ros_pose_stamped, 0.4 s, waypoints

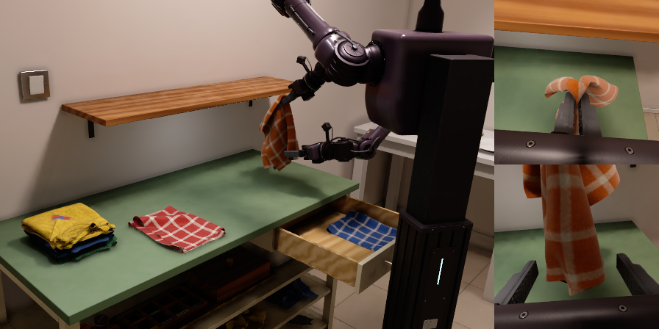R 487 192 931, 82 51 -24, 53 -85 0, 98. L 532 229 1111, 63 43 -64, 54 -84 -3, 6. Base. Camera -1186 856 1492, 91 -26 -33, -26 -97 4
right_pose: {position: {x: 0.4868, y: 0.1917, z: 0.9305}, orientation: {x: -0.757, y: -0.218, z: -0.592, w: 0.170}}
right_gripper: {position: 0.0977}
left_pose: {position: {x: 0.5320, y: 0.2287, z: 1.1106}, orientation: {x: -0.872, y: -0.250, z: -0.400, w: 0.133}}
left_gripper: {position: 0.0056}
base: {forward: 0.0000, left: 0.0000, turn_left: 0.000}

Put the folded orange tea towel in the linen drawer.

right_pose: {position: {x: 0.4887, y: 0.1926, z: 0.9301}, orientation: {x: -0.757, y: -0.218, z: -0.592, w: 0.169}}
left_pose: {position: {x: 0.5318, y: 0.2291, z: 1.1108}, orientation: {x: -0.871, y: -0.250, z: -0.401, w: 0.133}}
left_gripper: {position: 0.0072}
